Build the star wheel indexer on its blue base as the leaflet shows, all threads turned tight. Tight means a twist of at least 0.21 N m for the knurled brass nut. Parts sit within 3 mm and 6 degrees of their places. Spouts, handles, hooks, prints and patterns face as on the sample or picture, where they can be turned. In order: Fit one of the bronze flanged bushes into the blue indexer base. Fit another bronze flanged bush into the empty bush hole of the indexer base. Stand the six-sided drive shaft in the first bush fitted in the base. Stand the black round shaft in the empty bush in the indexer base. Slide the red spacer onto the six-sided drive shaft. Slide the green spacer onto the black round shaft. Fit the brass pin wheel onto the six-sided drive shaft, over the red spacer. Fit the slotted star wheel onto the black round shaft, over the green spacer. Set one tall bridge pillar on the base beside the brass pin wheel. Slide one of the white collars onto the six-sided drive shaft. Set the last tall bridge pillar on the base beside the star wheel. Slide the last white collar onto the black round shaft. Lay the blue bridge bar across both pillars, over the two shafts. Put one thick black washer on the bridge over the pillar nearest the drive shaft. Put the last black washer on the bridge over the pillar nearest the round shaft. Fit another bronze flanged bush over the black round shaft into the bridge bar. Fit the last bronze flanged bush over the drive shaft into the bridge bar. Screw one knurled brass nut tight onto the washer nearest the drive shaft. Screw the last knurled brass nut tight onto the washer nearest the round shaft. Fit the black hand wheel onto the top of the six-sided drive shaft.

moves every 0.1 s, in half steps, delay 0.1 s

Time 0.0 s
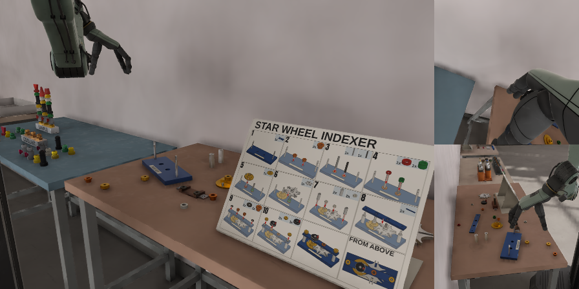C516 R390521607500600500587500549115t519487648i527625649m505626650r484626645e388508518

hold
Rm500498500
Ri497500500m500477498r500488501
Ri495500500m501448482r500451492
Ri493500499m502437455r502430465
Rm502455450r503442438
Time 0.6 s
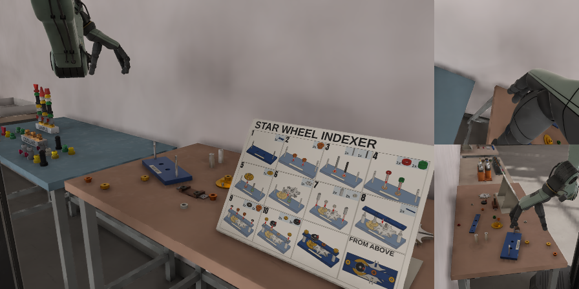C516 R390521607500600500587500549097t519487648i523624649m506583639r483590642e388508518

Rm502482466r503474446
hold
Rm500499493
Ri500501500m500499494
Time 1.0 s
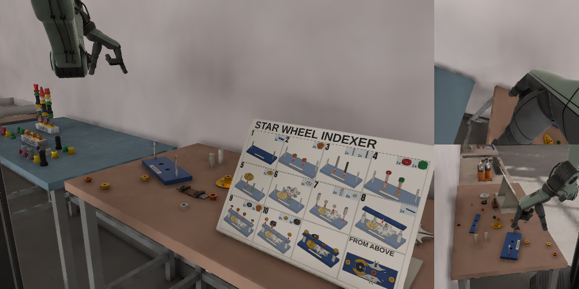C516 R390521607500600500587500549081t520487647i520621650m508553595r486548582e388508518

R503502495t500503501i500497500
R510506488500498500500t500507501i500493500
R521514478500494500500t500510501i500491500
R532522466500492500500t500511500i500491500
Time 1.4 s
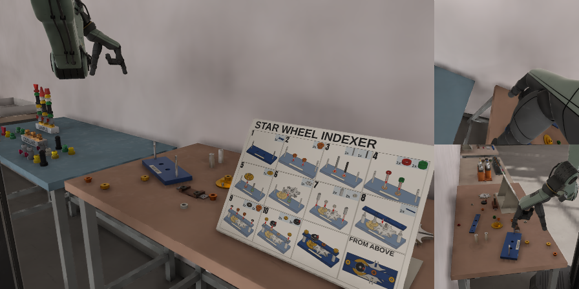C516 R391521606500600500587500550075t520490648i520617650m508552589r486548580e389510517

R542534454500490500500t500510500i500490500
R548542445500488500500t500510500i500490498
R553550441500486500500t500510500i500490492
R553554441498484499500t500510495i501490486
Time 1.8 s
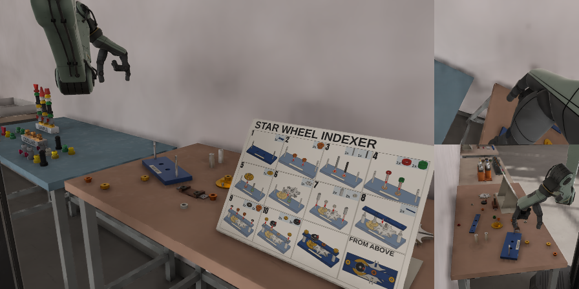C516 R401530595500600501582500557052t520506649i520601649m508552589r486548580e397526505

R552560443498482499500t501511488i502491484
R550564446500482500500t501509484i502491489
R546570449500482500500t501507486i501496495
R543576452498482499500t501506491i500497498
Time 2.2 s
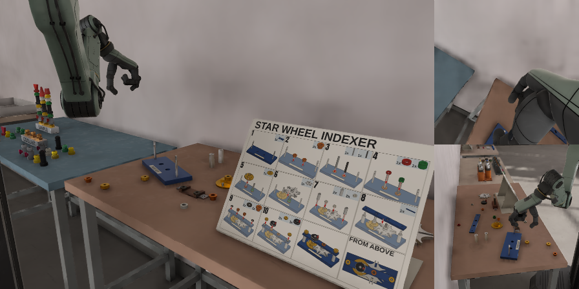C516 R411541584500600501574500567033t521519638i522589632m508552589r486548580e404536492

R537580458498480499500t501505496i500497500
R532584466500480500500
R525584473500480500500
R517580482500482500500t500502500
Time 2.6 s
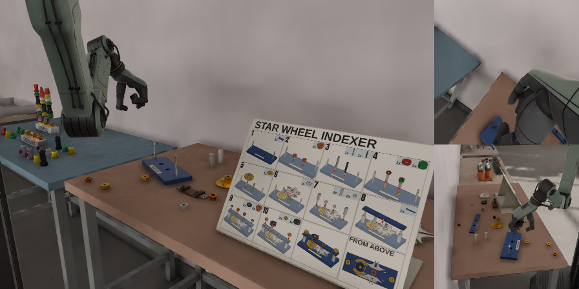C516 R420559574500600500563500577024t522525629i522585631m508552589r486548580e411546475

R510570488500484500500t500503500
R504556493502488501500t500502499i500498499r500501499
R502538497502492501500t500501500i500500499
R501524498500494500500
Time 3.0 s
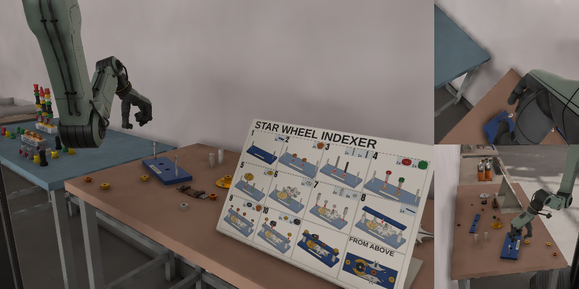C516 R422575572500600500553500585021t522528629i522584631m508552589r486548580e413549464

R501514498i500501500
hold
hold
hold
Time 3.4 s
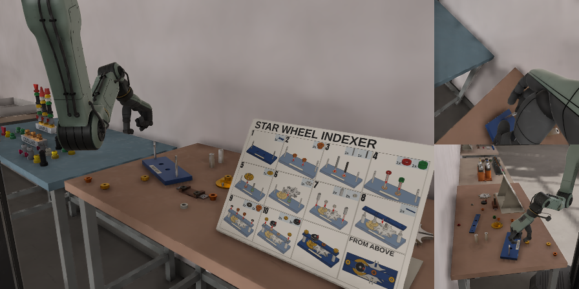C516 R422578571500600500551500586021t522528629i523585630m508552589r486549579e413550462

R506494494500498500500
R514488485500494500500
R527490470500490500500
R540496454500486500500
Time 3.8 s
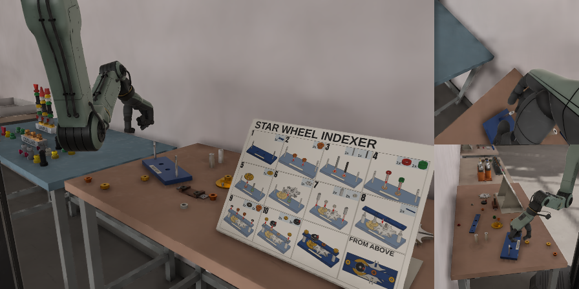C516 R425576568500600500547500588021t522528629i523585630m508552589r486549579e414550459

R554502440500484500500
R563504429500482500500
R568508425500480500500
R568512425500480500500
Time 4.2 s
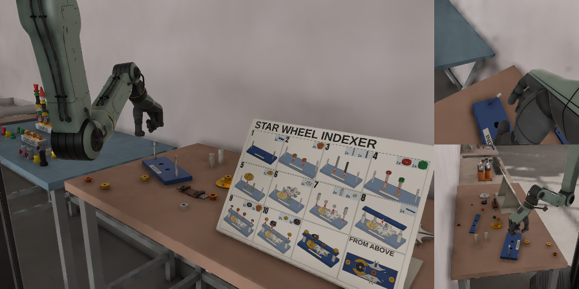C516 R439577553500600500534500594021t522528629i523585630m508552589r486549579e416552445

R568514425500482500500
R568514425498484499500
R568516425498484499500
R568518425498484499500
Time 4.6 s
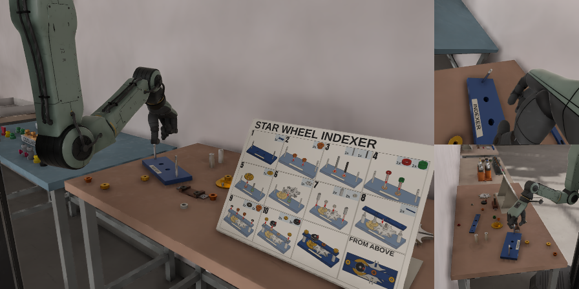C516 R454580537500600501521499598021t522528629i523585630m508552589r486549579e412552435

R568520425498486499500
R567520427498488499500
R567520427498488499500
R567522427498490499500
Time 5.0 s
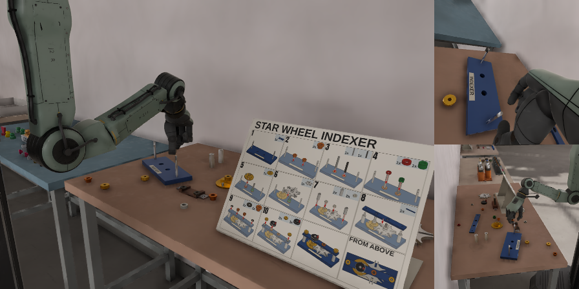C516 R467584522500600501512499599021t522528629i523585630m508552589r486549579e410552434

R567524427498490499500
R567526427497490501500
R566528429496492499500
R565532430497494498500
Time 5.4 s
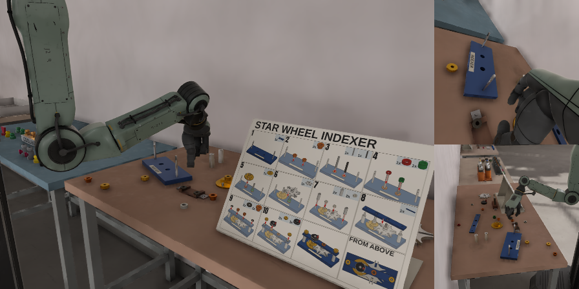C516 R483590504500600501504499600021t522528629i523585630m508552589r486549579e412552437

R560534434
R555536442498498499500
R540536457497498501500
R529534471
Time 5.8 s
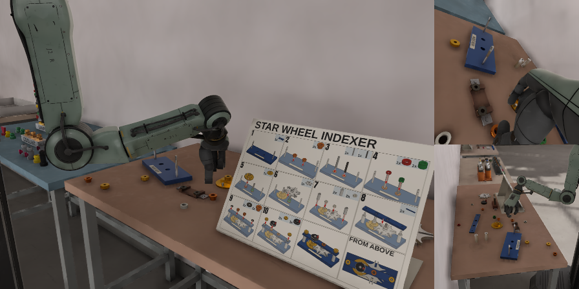C516 R494597492500600501502499600021t522528629i523585630m508552589r486549579e416552439

R515528484
R506518494
R501508498
hold
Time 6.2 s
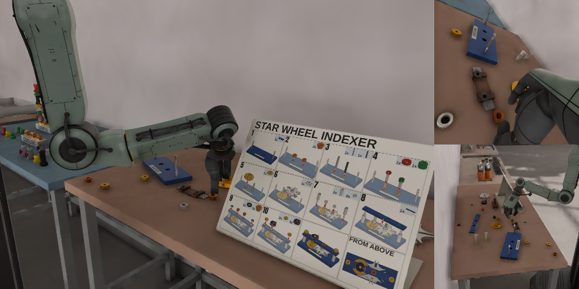C516 R497602489500600500501500600021t522528629i523585630m508552589r486549579e419552439

hold
hold
R496508502
R493518503
R494526501
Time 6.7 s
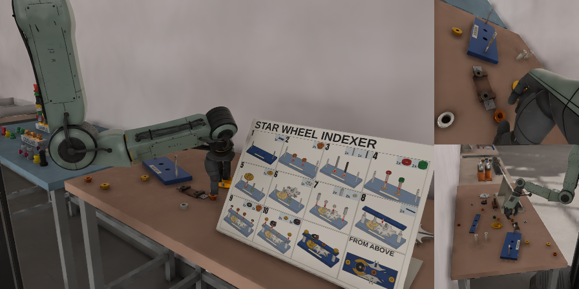C516 R496604489500600500501500600021t522528629i523585630m508552589r486549579e418552439

R497530501
R499528502
R500526500
R500520500
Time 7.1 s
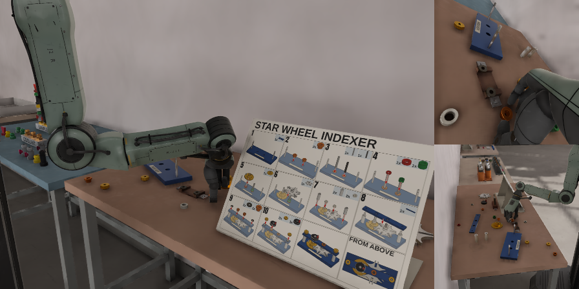C516 R496610489499600500501500600021t522528629i523585630m508552589r486549579e417552439

R500514500
R500508500i500500501
hold
hold
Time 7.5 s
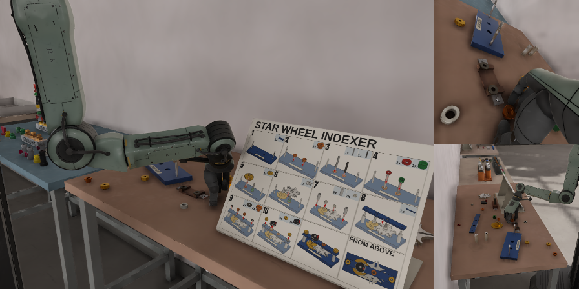C516 R496612489500600500502500600021t522528629i523584629m508552589r486549579e418552439

R500498500
R498488499i499501502
R498482499
R500484500
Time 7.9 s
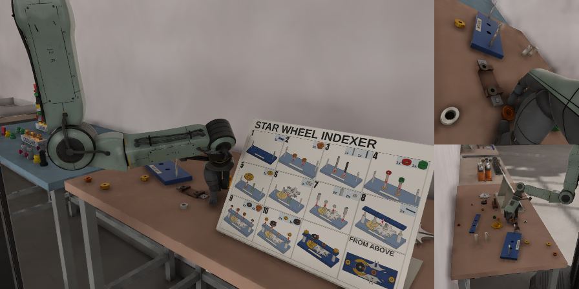C516 R496610489500600500501500600021t522528629i522585631m508552589r486549579e417552439

R500492500i500500499
R500496500
hold
hold
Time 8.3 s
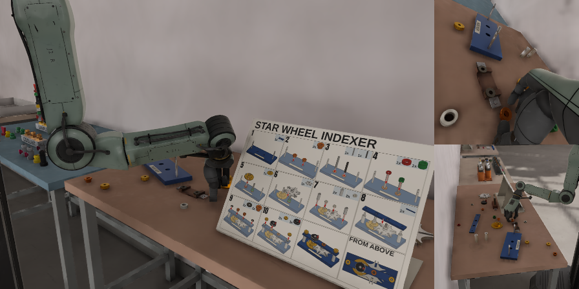C516 R496608489500600500502500600021t522528629i522585630m508552589r486549579e417552439

Rt500502500i500498500
Rt500505500i500495500
Ri501495500
Ri501495500
Rt500502500i501495500
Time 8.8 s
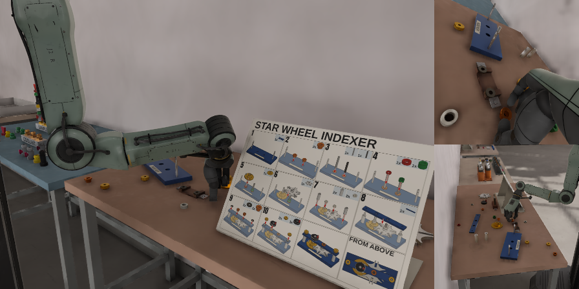C516 R496608489500600500502500600015t522532629i523581630m508552589r486549579e417552439

Ri500495500
Rt500502500i500495500
Rt500503500i500495500
Rt500504500i501495500
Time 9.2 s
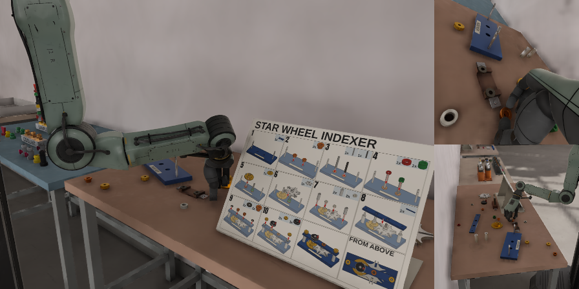C516 R496608489500600500501500600010t522534629i524575631m508552589r486549579e417552439

Rt500500499i500499499
Rt501503498i501496498m500500499r500500499
Rt501508496i501492496m500500496r500500496
Rt501510495i502490495
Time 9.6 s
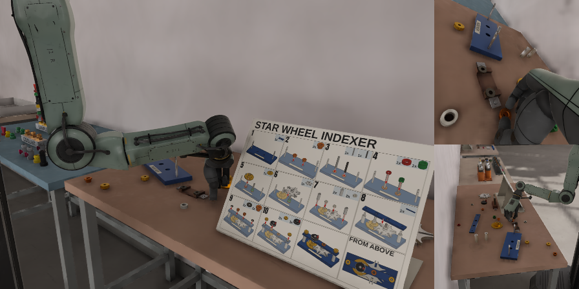C516 R496608489500600500501500600009t523535629i524573631m508552589r486549579e417552439

Rm500500496r500500497
Rt500511495i502489494m500500496r500500497
Rm500500496r500500497
Rm500500496r500501497
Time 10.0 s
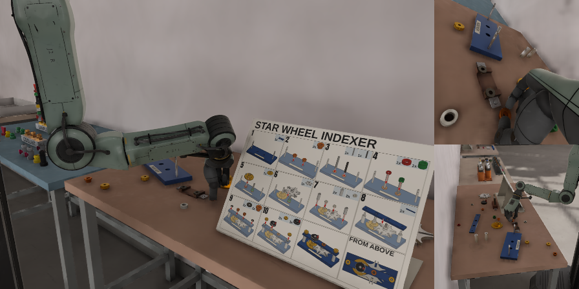C516 R496608489500600500501500600008t523535629i524574631m508552582r486549573e417552439

R500498500m500500496r500501497
R500490500500502500500
R499478502500506500500m500501497r500501497
R499466504500512500500
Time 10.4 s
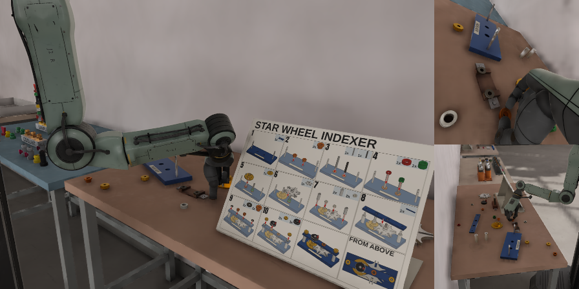C516 R496606489500600500504500600008t522535629i524573631m508552578r486550570e417552439

R499456509500520500500
R494446520500528500500m500501499r500501498
R491440532500534500500
R485444545500536500500
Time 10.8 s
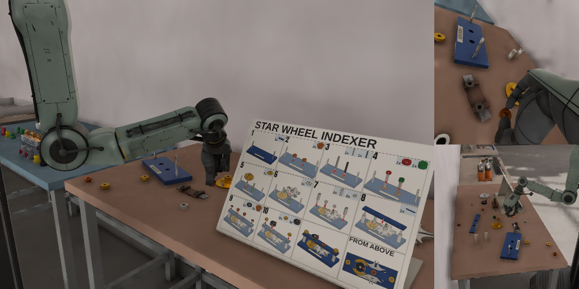C516 R495596493500600500520500598009t522535629i524573631m508554576r486551568e414552438

R483450556501536498500
R478458562500536500500
R474466565500538500500
R471474567503538499500
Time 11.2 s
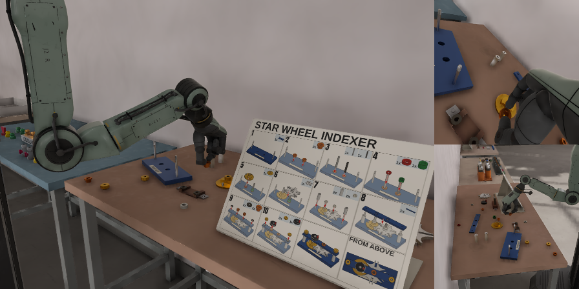C516 R491586505500600499547501588009t522535629i524573631m508554576r486552567e410552436

R467478569503538499500
R465484568502536501500
R464488565502536501500
R463492564502536501500
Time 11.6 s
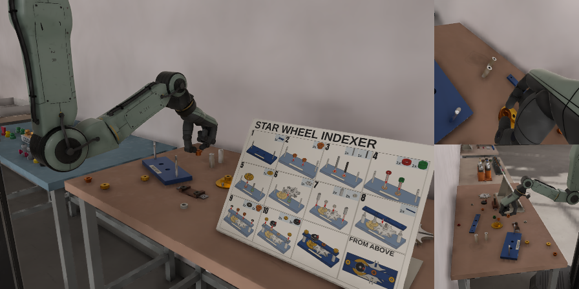C516 R483581520500600500570500572009t522535629i524573631m508554576r486552567e411552435

R459496566500536500500
R457498565501536498500
R455502561505536496500
R453506557505534492500
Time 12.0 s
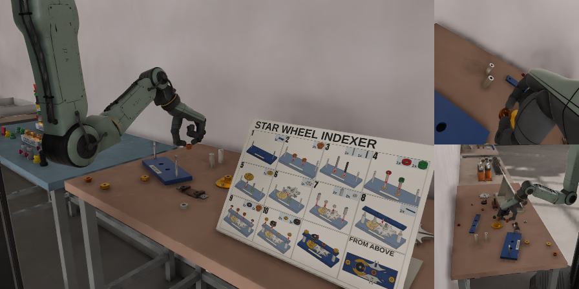C516 R473581536502600501588498547009t522535629i524573631m508554576r486552567e416552442

R450508554505534489500
R450510551506534487500
R448514550504534486500
R447520549503534488500
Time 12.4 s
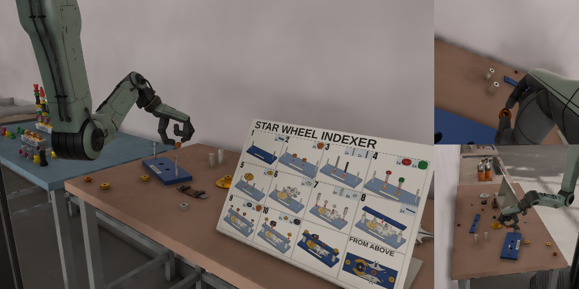C516 R462583547513599503597487522009t522535629i524573631m508554576r486552567e416551452

R446524546502534487500
R446530541502532487500
R447536537502532487500
R455540528499532487500
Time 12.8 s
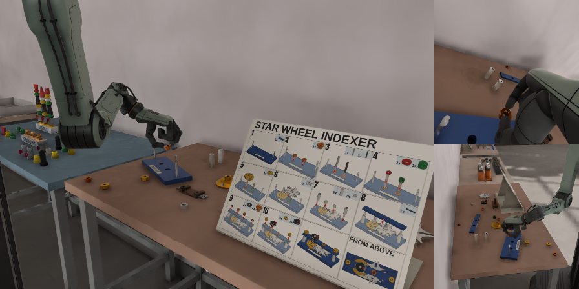C516 R452589556523597500597477500009t522535629i524573631m508554576r486552567e413549464

R465542520498528489500
R477540513498522492500
R486536507498520492500
R493528503499516494500
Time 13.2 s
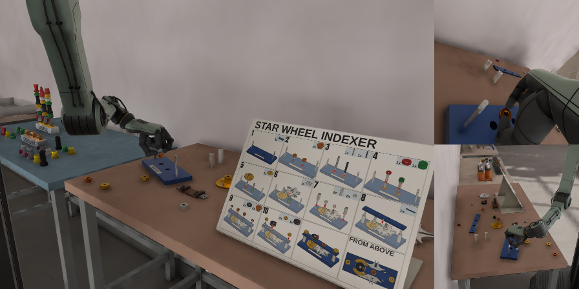C516 R446598560531595493593468481009t522535629i524573631m508554576r486552567e409544479

R497518501499510497500
R498510499
hold
R500500500
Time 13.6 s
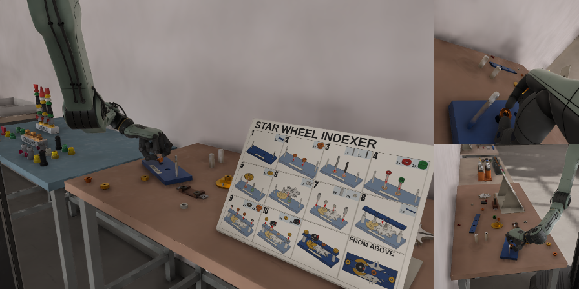C516 R445601560533594491590465475009t522535629i524573631m508554576r486552567e408541485

hold
hold
R502502501501500503500
R504506501501500506500
R506508499501500506500
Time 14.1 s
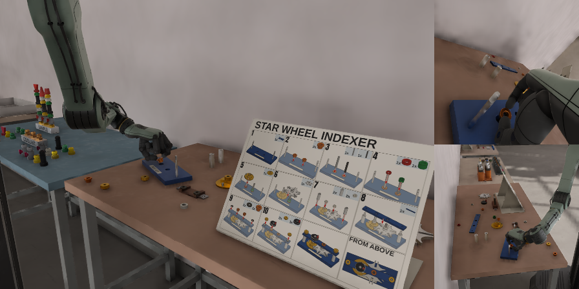C516 R445602560532594491591467475009t522535629i524573631m508554576r486552567e408541485

R503508499501500506500
hold
hold
R498502499
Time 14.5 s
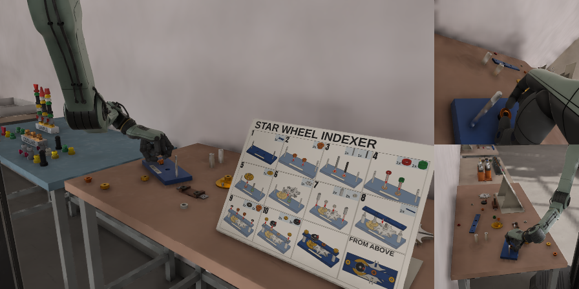C516 R446603560529595492592470474009t522535629i524573631m508554576r486552567e409541484

R496502499502500501500
R496504499501500503500
R498504499501500503500
R501504498503500507500
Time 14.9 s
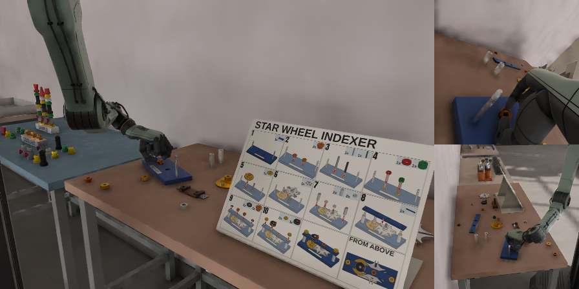C516 R445604560528596492592471474009t523535629i524573631m508554576r486552567e409541484

R501502498504500512500
R503502499505500518500
R506502499505500522500
R506502499506500523500
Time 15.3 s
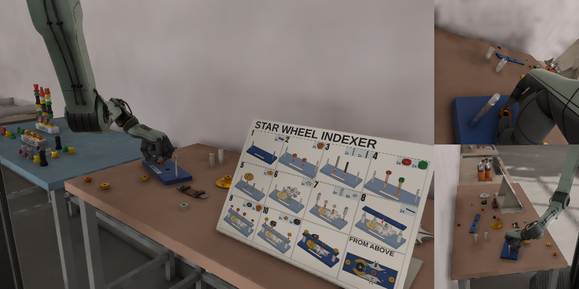C516 R445604560515599496595484473009t522535629i524574631m508554576r486552567e411543481

R507502497506500523500
R507502497504500519500
R507502497503500514500
R506502499503500507500i502490497
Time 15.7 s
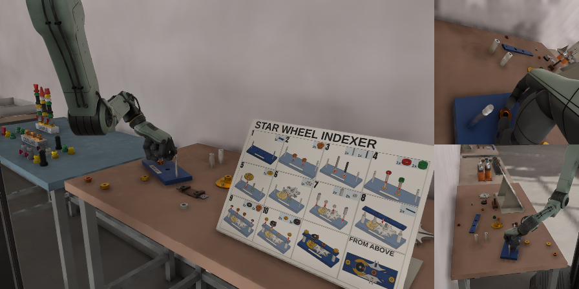C516 R446604560502600499596498473009t523535630i524573629m508554576r486552567e414544479

hold
hold
R503506499t500516491i502488495
R500512500t500517491i502487494
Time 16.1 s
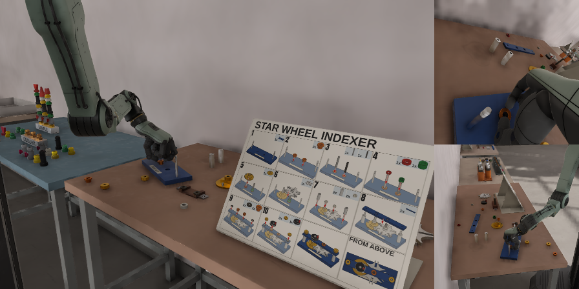C516 R446604560500600500596500473010t523534630i525572630m508554576r486552567e414544478

R500516500
R500520500
R500526500
R504524498
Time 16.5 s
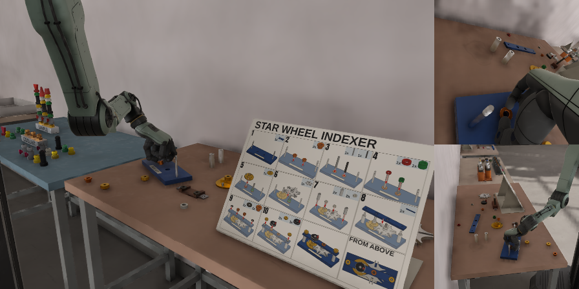C516 R445606560500600501596500473008t522535630i525570628m508554576r486552567e414544478

R502522497i501490498
R504526498t502516492i501489498
R504528498
Rt502513494i501492499r500500501
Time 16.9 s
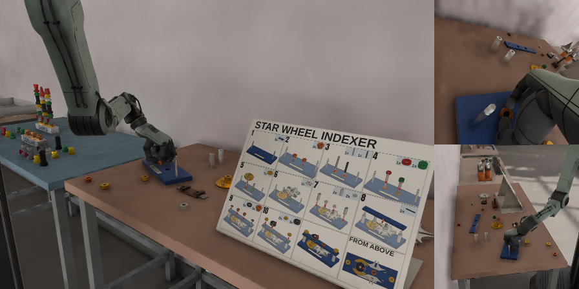C516 R445606560500600501596500473008t522535630i525570627m508554576r486552567e414544478

R502530497t502510495i501495500m500500501r500500502
Rt501508496i500496501m500499503r500499503
hold
Rt501507497m500499503r500499503
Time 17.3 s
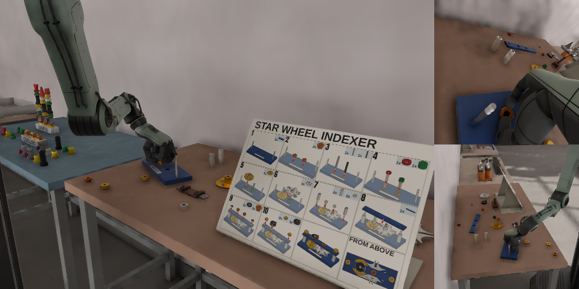C516 R445606560500600502596500473008t521535629i525571627m508553578r486551570e414544478

hold
R505530496
R505532496
hold
